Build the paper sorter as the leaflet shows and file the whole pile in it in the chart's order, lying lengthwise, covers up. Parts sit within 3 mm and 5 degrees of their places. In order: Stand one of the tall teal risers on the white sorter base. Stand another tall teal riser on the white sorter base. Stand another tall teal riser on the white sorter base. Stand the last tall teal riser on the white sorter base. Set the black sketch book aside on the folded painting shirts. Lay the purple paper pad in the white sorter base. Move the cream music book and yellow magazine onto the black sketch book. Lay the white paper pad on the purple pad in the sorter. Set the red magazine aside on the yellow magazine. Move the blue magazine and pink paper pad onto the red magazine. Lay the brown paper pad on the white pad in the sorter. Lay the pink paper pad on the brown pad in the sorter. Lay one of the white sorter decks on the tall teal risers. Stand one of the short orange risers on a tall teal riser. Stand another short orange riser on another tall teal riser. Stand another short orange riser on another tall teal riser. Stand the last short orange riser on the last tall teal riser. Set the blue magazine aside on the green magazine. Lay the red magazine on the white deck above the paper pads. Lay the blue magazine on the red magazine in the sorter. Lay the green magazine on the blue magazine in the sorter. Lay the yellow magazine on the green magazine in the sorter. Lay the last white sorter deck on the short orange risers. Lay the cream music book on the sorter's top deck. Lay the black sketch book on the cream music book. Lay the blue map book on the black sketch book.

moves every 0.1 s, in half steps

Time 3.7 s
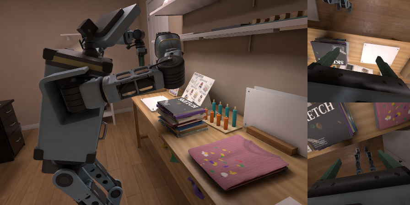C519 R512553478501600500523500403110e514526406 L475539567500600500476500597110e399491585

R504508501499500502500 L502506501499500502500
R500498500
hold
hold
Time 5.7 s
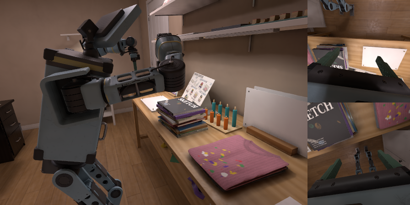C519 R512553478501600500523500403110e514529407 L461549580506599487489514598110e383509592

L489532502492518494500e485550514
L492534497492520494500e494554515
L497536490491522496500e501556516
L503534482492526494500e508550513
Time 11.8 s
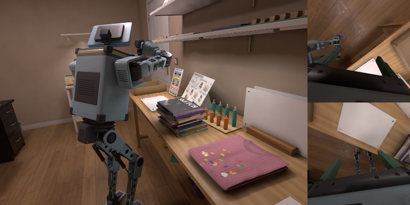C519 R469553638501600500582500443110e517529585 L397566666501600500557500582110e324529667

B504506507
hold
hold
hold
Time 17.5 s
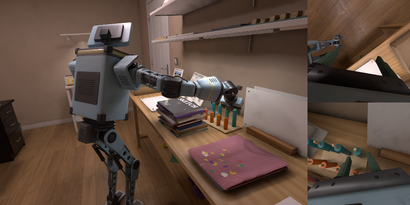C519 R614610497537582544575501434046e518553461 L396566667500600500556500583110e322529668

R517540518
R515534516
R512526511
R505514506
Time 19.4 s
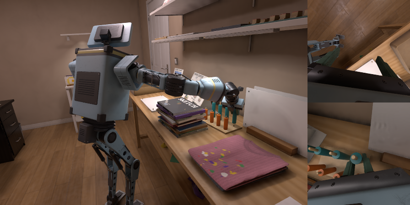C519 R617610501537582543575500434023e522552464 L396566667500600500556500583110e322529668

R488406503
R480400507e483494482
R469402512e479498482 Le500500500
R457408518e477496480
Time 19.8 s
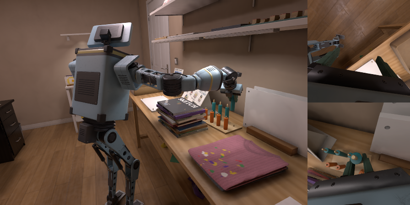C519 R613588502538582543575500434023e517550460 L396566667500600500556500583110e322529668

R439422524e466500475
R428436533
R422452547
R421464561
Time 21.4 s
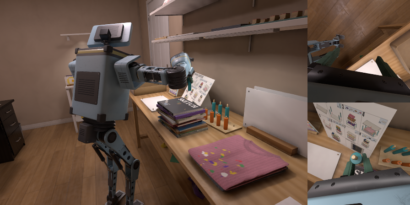C519 R559572566538582543575500434023e526542467 L396566667500600500556500583110e322529668

R452510594500500500500
R452510594
R455512594
R455512594
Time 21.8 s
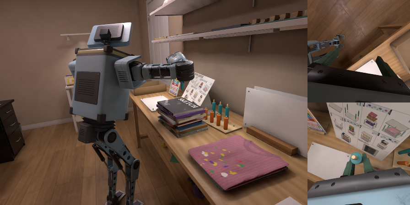C519 R548575587537582543575501434023e540537487 L396566667500600500556500583110e322529668

R455512594498500499500e543482612
R456512595e534482618
R458510596e523484615
R458512596e512488617
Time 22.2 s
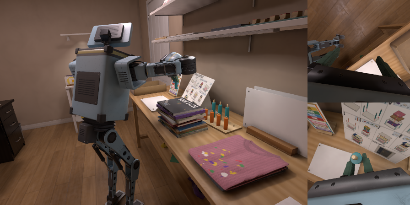C519 R538577608538582543575500434023e547534513 L396566667500600500556499583110e322529668

R458516596e505490614
R459516597
R462516597501500498500
R462516597
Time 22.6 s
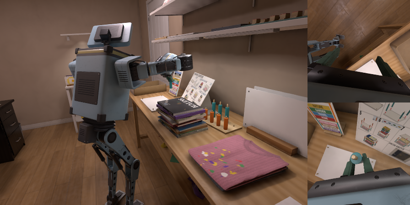C519 R529581629538582543575500434023e546533539 L396566667500600500556500583110e322529668

R464516598
R465518599e467504598
R468518599e460504593
R469518597e455510589
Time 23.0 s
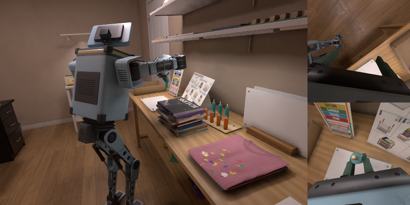C519 R521585651538582543575500434023e539534561 L396566667500600500556500583110e322529668

R471522598e451514586
R473524600e445516583
R475524599e438518579
R475530596e432524574
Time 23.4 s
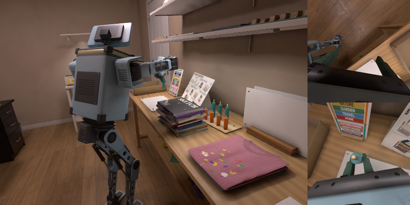C519 R515591673538582542575500434023e527538580 L396566667500600500556500583110e322529668

R476538595503500500500e424528571
R479548587
R485556569
R490560547
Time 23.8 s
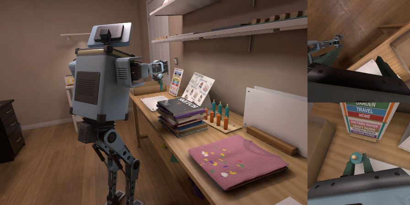C519 R510601691538582542575500433023e509545594 L396566667500600500556500583110e322529668

R496552525
R501538508
R504520501
hold
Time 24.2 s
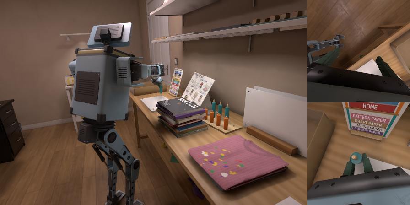C519 R509610694538582543575500434023e504551596 L396566667500600500556500583110e322529668

hold
hold
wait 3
R501500498
hold
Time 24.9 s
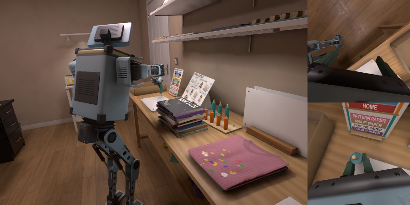C519 R509610694538582543575500434023e504551596 L396566667500600500556500583110e322529668

hold
hold
R500502503
R500506503
R502510504
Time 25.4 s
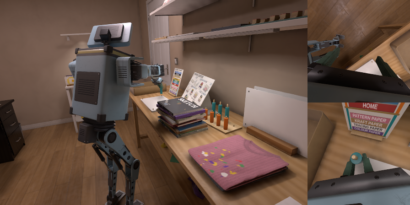C519 R509611695538582543575500434023e504551596 L396566667500600500556500583110e322529668

R503510502
R502512501
R500512503
R500512503
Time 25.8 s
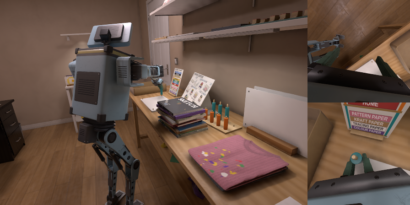C519 R510613695538582543575500434023e502553597 L396566667500600500556500583110e322529668

R500510503
R502510501
R500510500
R500512500
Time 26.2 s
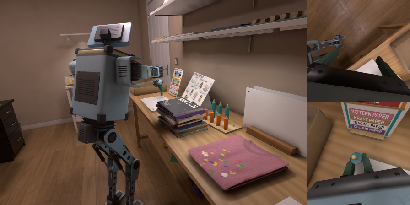C519 R510616695538582543575500434023e501554597 L396566667500600500556500583110e322529668

R500512500
R500512500
R500510500
R501508498
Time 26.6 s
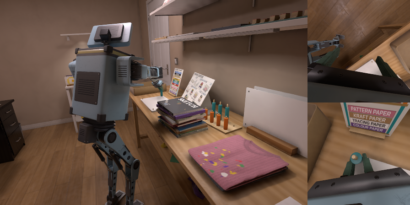C519 R510618695538582543575500434023e501555597 L396566667500600500556500583110e322529668

R501506498
hold
hold
R500500500500500500500
hold
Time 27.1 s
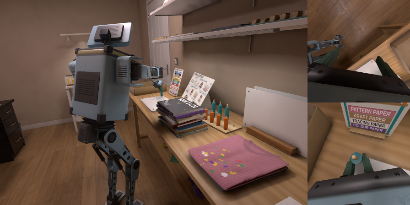C519 R510618695538581544575500434023e501555597 L396566667500600500556500583110e322529668

hold
hold
R502500501500500500523
hold
hold
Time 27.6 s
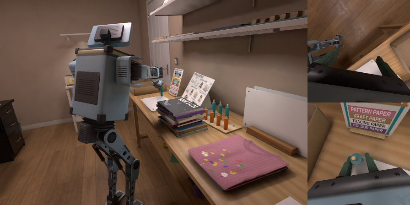C519 R510618695538582544575500434045e501555597 L396566667500600500556500583110e322529668

hold
R497498498
R488492486499500502500
R482482474
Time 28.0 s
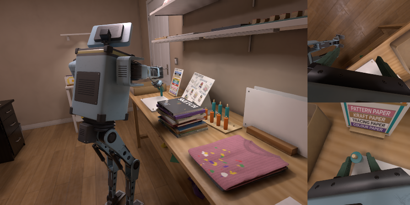C519 R509617694538582543575500434046e503555596 L396566667500600500556500583110e322529668

R475472466
R473468462
R484470451
R503474437e559476462
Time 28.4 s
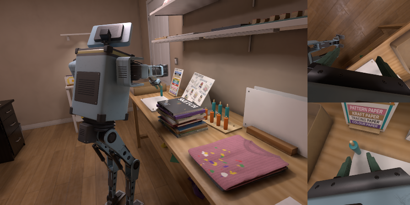C519 R504610686538582544575501434046e512551591 L396566667501600500556500583110e322529668

R520480420
R533482407
R542488401
R545490404e567484421
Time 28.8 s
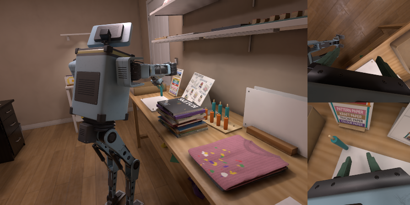C519 R510606666537582544575501434046e529548577 L396566667500600500556500583110e322529668

R548492403
R548492403498500499500
R551494403
R551494403e542488404
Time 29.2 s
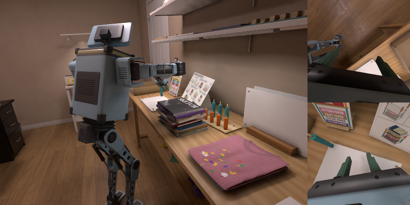C519 R521604645538582544575501434046e541545557 L396566667501600500556500583110e322529668

R552494404e536486399
R551494406e528488396
R551494406
R549494404
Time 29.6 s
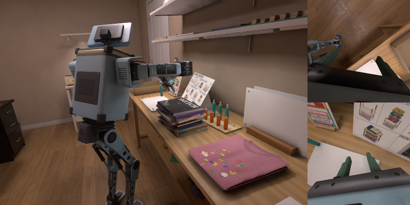C519 R530603627538582544575500434046e547543534 L396566667501600500556500583110e322529668

R551494406
R551494406
R551494406499500502500
R551494406
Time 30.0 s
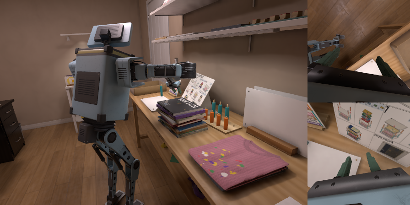C519 R543601603538582543575500434046e546542507 L396566667501600500556500583110e322529668

R553494407
R550496407
R551496409
R553494407
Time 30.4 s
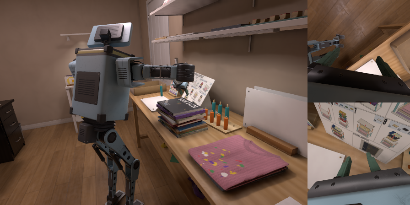C519 R553600585538582543575500434046e538541483 L396566667500600500556500583110e322529668

R553494407e443500409
R553496407e440504420
R554496408502500501500
R554494408
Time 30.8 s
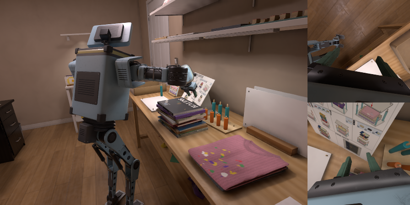C519 R566598562538582544575500434046e524541465 L396565667501600500556499583110e322529668

R553498407
R554494408e453498462
R556496409e456502465
R556496409e463500472
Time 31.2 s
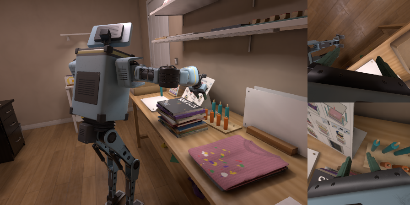C519 R577598544537582543575500434046e514541456 L396566667500600500556500583110e322529668

R556496409e473500482
R556498409500500500500e478506486
R557496411e484512491
R558500413
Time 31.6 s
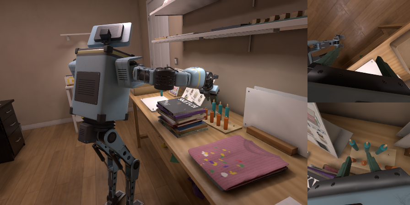C519 R591596522538582543575501434046e509542453 L396566667501600500556499583110e322529668

R556510422
R552514434
R541522456
R531528478
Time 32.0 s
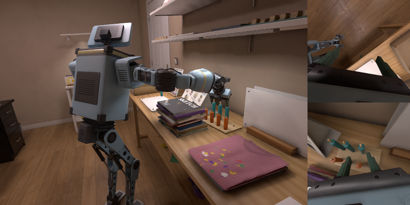C519 R602600508537582543575501434046e511543454 L396566667501600500556500583110e322529668

R521532498
R512528507
R505516506
hold
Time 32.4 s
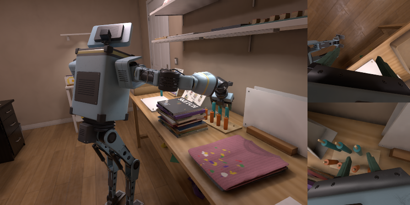C519 R605605508537582543575500434046e514544457 L396566667500600500556500583110e322529668

hold
R500500500
hold
hold
R499500502
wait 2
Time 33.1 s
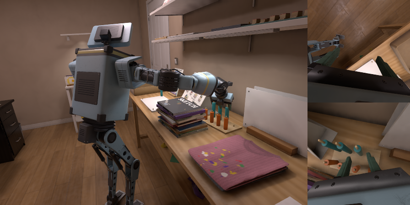C519 R605605508537582543575500434046e514544457 L396566667500600500556500583110e322529668

R502504501
R510518507501500498500
R516532515501498498500
R520540520
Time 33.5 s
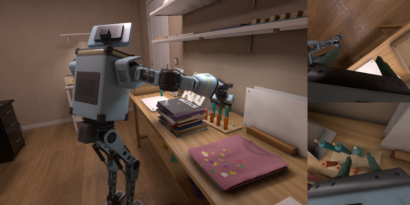C519 R607609510538582543575500434046e517545458 L396566667500600500556500583110e322529668

R519544522
R518540519
R514532515
R508518509
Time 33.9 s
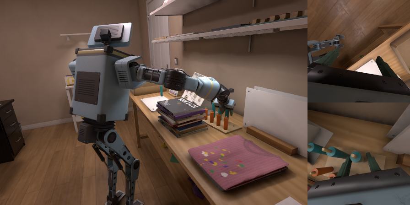C519 R610617514537582544576500435046e523546464 L396566667500600500556500583110e322529668

hold
hold
R498500499500500500460
R500500500500500500460
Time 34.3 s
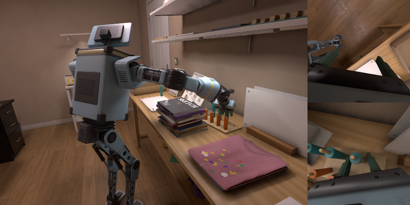C519 R611618514538582544576500435044e523546464 L396566667500600500556500583110e322529668

R500500500500500500460
R500500500500500500471
hold
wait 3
R500482500
